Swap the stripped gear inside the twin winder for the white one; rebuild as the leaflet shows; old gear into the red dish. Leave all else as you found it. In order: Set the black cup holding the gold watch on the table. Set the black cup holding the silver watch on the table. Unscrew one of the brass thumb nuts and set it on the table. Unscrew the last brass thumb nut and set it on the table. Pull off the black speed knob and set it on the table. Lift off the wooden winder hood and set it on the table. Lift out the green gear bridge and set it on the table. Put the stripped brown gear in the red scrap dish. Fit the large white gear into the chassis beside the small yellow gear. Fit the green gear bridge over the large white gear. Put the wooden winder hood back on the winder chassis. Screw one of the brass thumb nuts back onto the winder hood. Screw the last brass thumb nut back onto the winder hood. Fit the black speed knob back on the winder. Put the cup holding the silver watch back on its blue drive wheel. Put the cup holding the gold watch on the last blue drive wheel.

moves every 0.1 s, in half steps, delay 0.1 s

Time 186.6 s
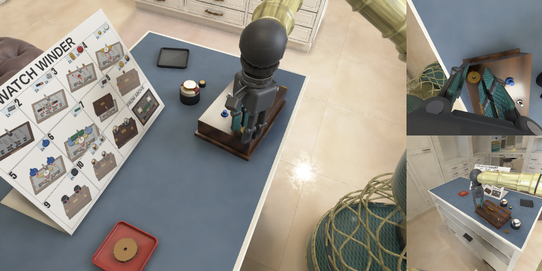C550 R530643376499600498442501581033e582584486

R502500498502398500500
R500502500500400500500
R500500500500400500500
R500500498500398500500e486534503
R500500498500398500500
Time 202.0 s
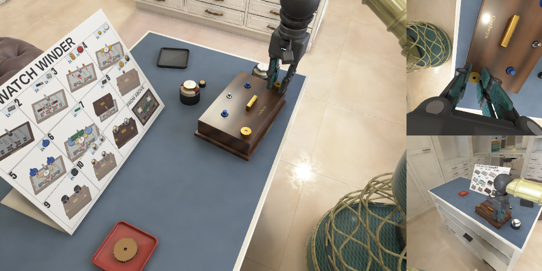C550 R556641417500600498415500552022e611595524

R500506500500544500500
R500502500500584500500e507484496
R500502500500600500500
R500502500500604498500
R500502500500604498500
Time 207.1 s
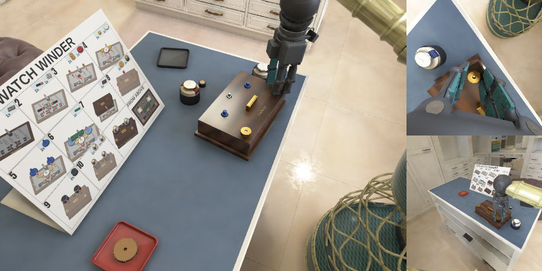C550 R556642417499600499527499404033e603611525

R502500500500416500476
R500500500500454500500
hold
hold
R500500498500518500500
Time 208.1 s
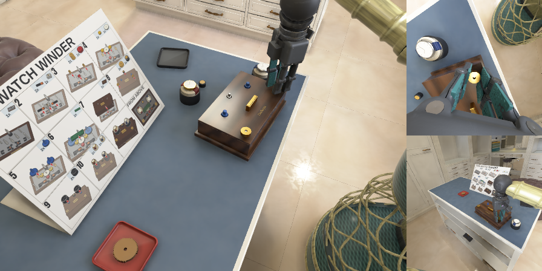C550 R556642417500600499527499404022e604611525

R500500498500600498500
R500500498500602498500
R500500498500602500500e508480500
R500500498500600500500
R500500498500600498500
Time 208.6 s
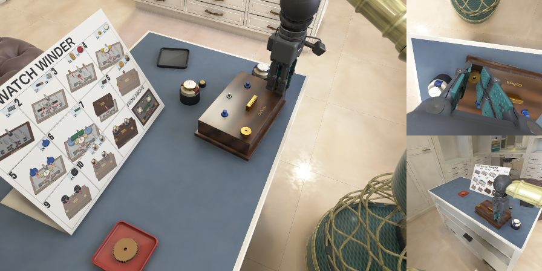C550 R556642417499600499436499423022e606605525

R500500498500602500500e510480500
R500500498500602500500
R500500498500602498500
R500500498500600500500e507480496
R500500498500602500500
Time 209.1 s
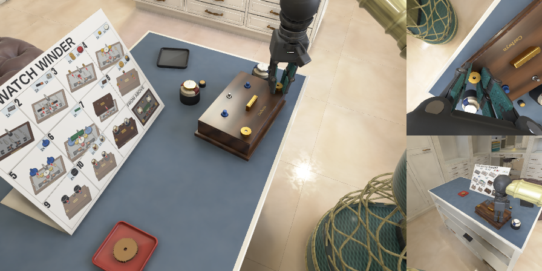C550 R556642417500600499401500510022e609599525

R500500498500600498500
R500500498500600500500
R500500500500602500500e510480498
R500500500500602500500
R500500500500602500500
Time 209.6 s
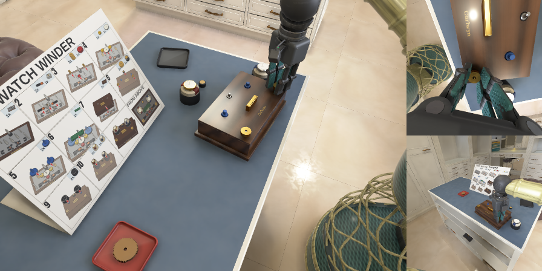C550 R556642417500600499452501588022e612592524

R500500500500602500500
R500500500500602500500e511478495
R500500500498600500500
R500500500498602500500
R500500500500602500500
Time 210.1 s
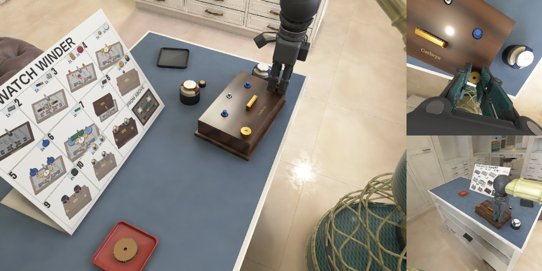C550 R556642417500600499546501589022e615585522

R500500500500602500500e512474491
R500500500500604500500
R500500500500606498500
R500500500500606500500e516466488
R500500500500578500500
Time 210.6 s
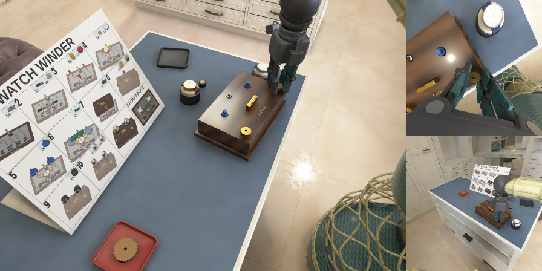C550 R556642417500600499600500509022e619576520

R500500500500534498500
R500500500500508500500
hold
R500500500500500500511
hold
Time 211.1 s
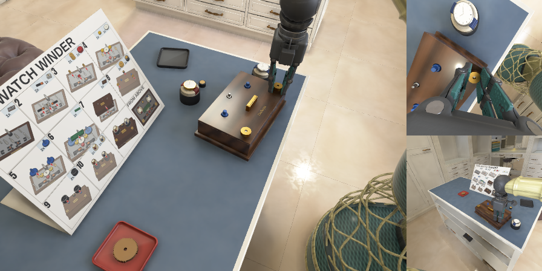C550 R556642417499600499597500474022e621573518

hold
hold
hold
R500500498500472500500
R500500498500428500500
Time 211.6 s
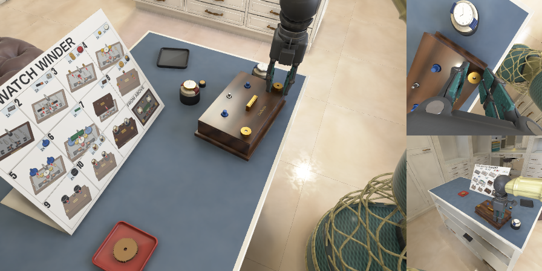C550 R556642417499600499597500477033e621573518

R500500500500402500500e483536514
R500500500500394500500
R500500500500394500500
R502500498500396502500e486534509
R502500498500398502500
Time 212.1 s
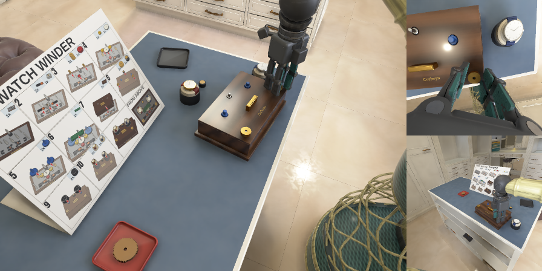C550 R556642417500600499576501565033e617581521

R500500500500398500500
R500500500500400500500e485530507
R500500500500400500500
R500500500500398500500
R500500498500398502500e486528503
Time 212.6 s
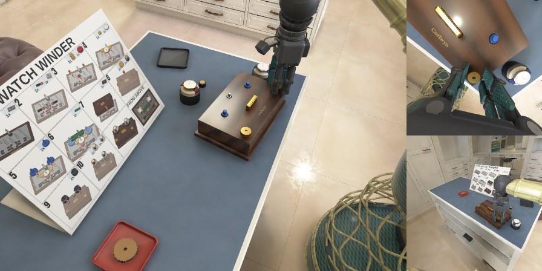C550 R556642417500600498489502599033e614589524

R500500498500398502500
R500500500500400500500
R500500500500400500500e488524503
R500500498500398500500
R500500498500398500500
